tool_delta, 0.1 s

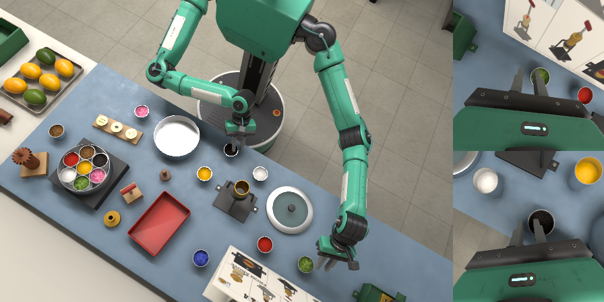R 144 1146 489, 0 86 -51, -99 -6 -11, 22. L 422 1102 45, -18 84 -51, -97 -7 22, 22. Base. Camera 1194, 8 92 38, 100 -9 0

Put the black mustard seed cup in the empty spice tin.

R501500499500500500478 B500500500
